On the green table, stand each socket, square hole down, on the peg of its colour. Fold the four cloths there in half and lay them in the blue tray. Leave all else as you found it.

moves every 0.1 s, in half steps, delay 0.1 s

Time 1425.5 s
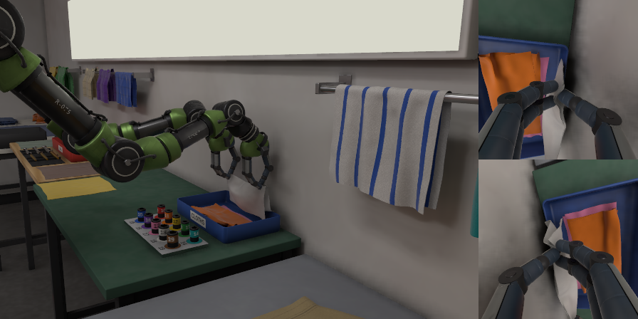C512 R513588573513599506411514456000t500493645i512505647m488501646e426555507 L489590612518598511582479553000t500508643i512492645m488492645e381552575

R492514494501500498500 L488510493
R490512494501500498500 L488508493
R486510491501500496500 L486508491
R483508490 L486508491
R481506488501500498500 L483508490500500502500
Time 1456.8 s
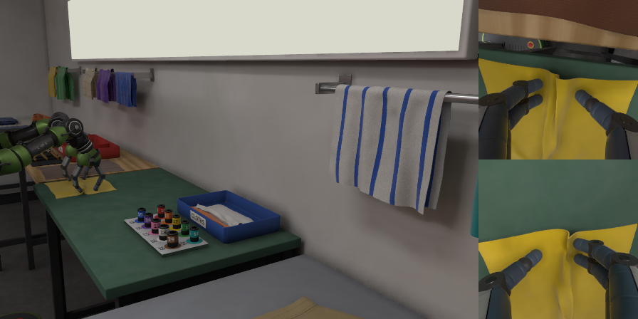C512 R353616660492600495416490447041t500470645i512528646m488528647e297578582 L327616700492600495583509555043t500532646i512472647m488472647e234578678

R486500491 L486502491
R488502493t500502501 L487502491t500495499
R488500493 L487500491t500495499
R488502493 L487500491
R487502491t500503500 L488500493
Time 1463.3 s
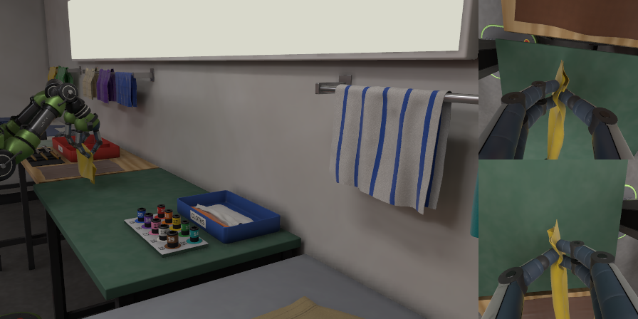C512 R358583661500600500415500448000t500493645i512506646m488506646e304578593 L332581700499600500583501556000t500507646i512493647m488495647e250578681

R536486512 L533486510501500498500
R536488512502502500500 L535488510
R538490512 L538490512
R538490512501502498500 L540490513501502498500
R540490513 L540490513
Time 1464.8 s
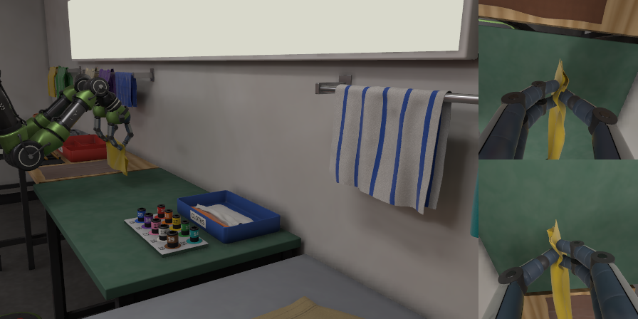C512 R385577670503600502413504450000t500493645i512506646m488506646e321573609 L359576709503600502583496556000t500507646i512493647m488495647e275571686

R538496513 L541498515
R538498513501502496500 L539498515501500498500
R539498515 L539496515501500498500
R539498515501502496500 L538498513503500495500
R539496515503502497500 L538496513
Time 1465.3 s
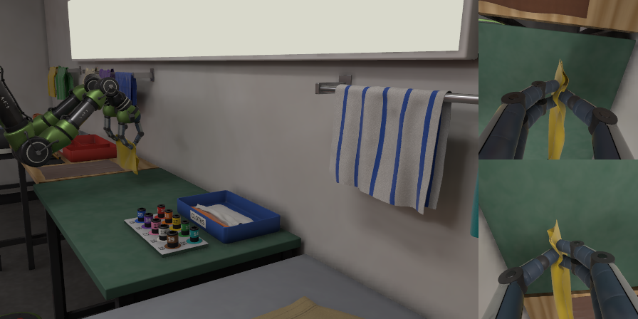C512 R394577673505600502413506452000t500493645i512506646m488506646e326571613 L369576712504600503584495555000t500507646i512493647m488495647e282568687

R538498513503502497500 L539498515
R538496513 L539496515501500498500
R539498515501502496500 L539498515501500496500
R539498515 L539498515503500495500
R537498516501502496500 L537498516
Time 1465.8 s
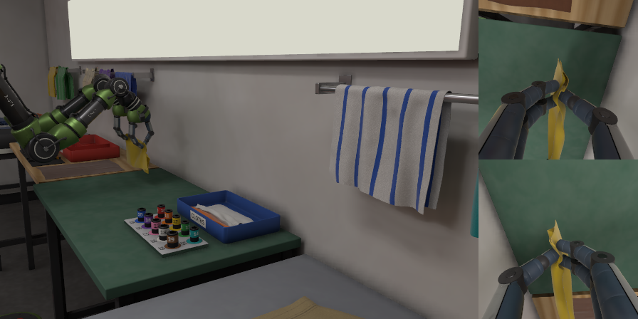C512 R404577677507600504412508453000t500493645i512506646m488506646e331568616 L379575716506600504583492555000t500507646i512493647m488495647e288565689

R537498516 L537498516
R537498518503502497500 L539498515501500496500
R539498517503502497500 L539500515
R539498515503502495500 L537500516503500495500
R537500516 L537500516
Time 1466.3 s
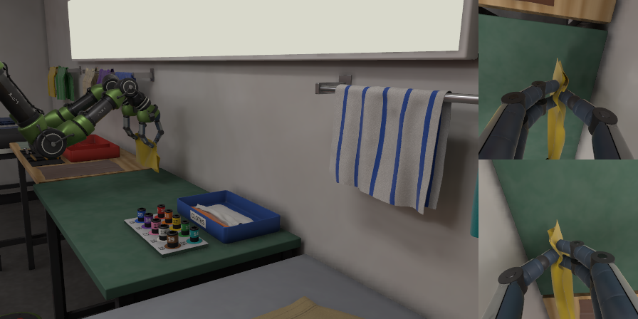C512 R414577681509599505412510455000t500493645i512506646m488506646e336565620 L389575720508599505583490555000t500507646i512493647m488495647e294561691

R537498518501500496500 L537498518503500495500
R535498518501500496500 L537498518
R535498516503500495500 L533498517
R528500512 L528500514501500498500
R521500509 L521500509
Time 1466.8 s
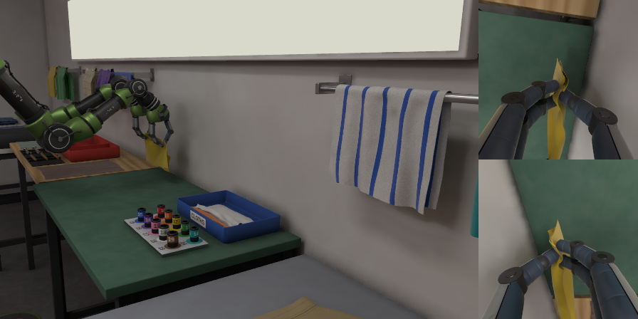C512 R423577685512599506412513455000t500493645i512506646m488506646e341561623 L397576724510599507583488554000t500507646i512493647m488495647e299556693

R512498505 L514500505501500498500
R505498503 L505498503
hold
L498498500
hold
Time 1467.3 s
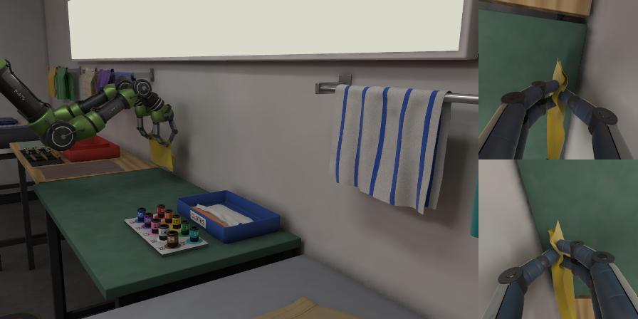C512 R426577687512599506412514455000t500493645i512506646m488506646e343559624 L401576726511599508583486554000t500507646i512493647m488495647e301555693

hold
hold
hold
hold
hold
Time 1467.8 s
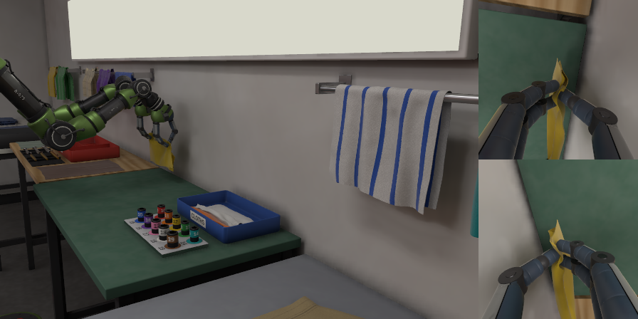C512 R426577687512599506412514455000t500493645i512506646m488506646e343559624 L401576726511599508583486554000t500507646i512493647m488495647e301554693

hold
hold
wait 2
B500496500
B500490500
B500483500
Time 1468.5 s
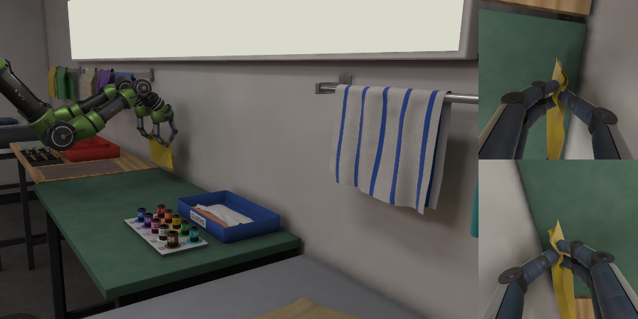C512 R426577686513599506412514455000t500493645i512506646m488506646e343559623 L401576725512599507583486554000t500507646i512493647m488495647e301554693

R502500493 B500476500
B500469500
B500463500
B500457500
B500452500
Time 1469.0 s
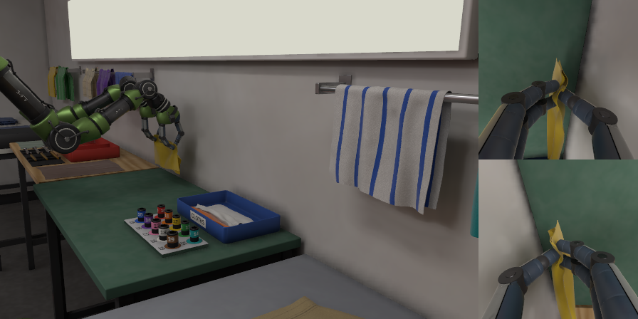C512 R434577675513599506412514455000t500493645i512506646m488506646e351559611 L409576714512599507583486554000t500507646i512493647m488495647e309554681

B500447500
B500443500
B500439500
B501436500
B501433500
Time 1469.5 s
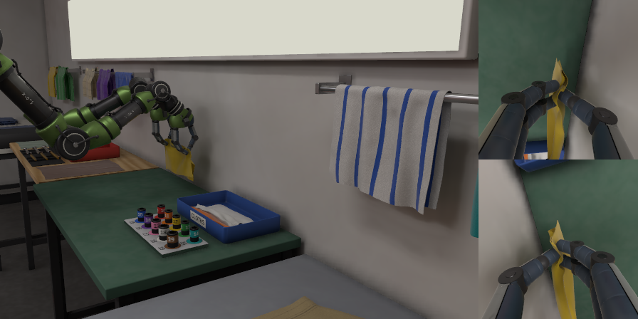C512 R450577650513599506412514455000t500493645i512506646m488506646e367559587 L425576689512599508583486554000t500507646i512493647m488495647e325554657

B500432500
B500431500
B500431500
B500431500
B500433499
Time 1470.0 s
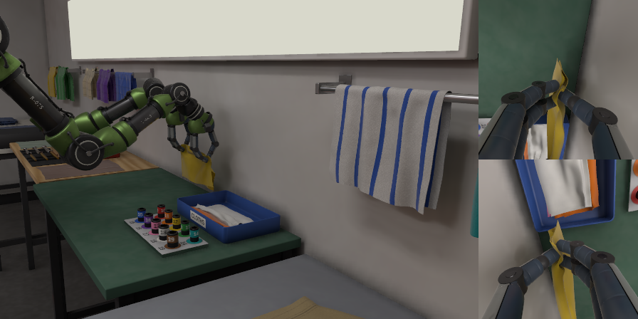C512 R472577616512599506412514455000t500493645i512506646m488506646e387559556 L447576655511599508583486554000t500507646i512493647m488495647e345554626

B500435499
B500438500
B500441500
B500446500
B500450500
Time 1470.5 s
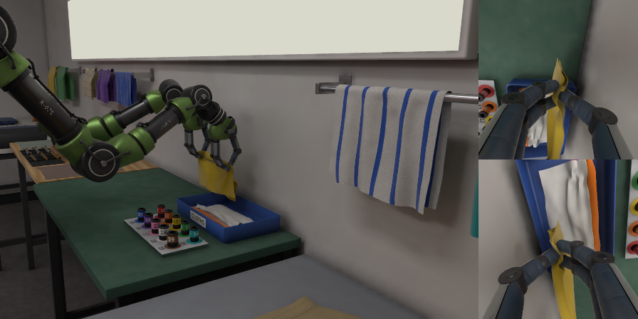C512 R491577586512599506412514455000t500493645i512506646m488506646e406559526 L466576625511599508583486554000t500507646i512493647m488495647e364554596

B500455500
B500461500
B501468500
B501474500
B500481500
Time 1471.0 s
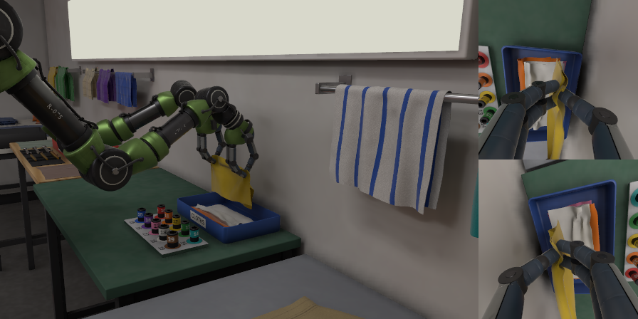C512 R503577568512599507412514455000t500493645i512506646m488506646e419559507 L478576607511599508583486554000t500507646i512493647m488495647e377554577

B500488500
hold
hold
hold
hold
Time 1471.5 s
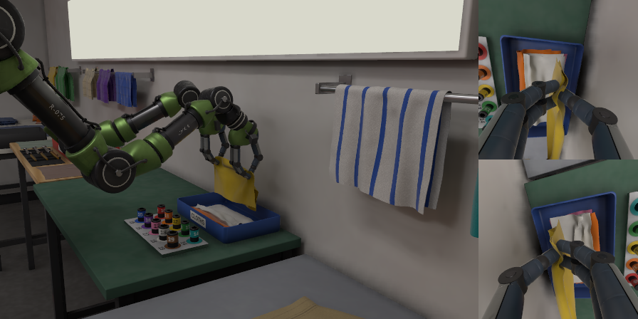C512 R505577565512599506412514455000t500493645i512506646m488506646e422559502 L480576604511599508583486554000t500507646i512493647m488495647e380555572

hold
hold
hold
R500498502 L499498502
R501500504501500498500 L501500506501500498500
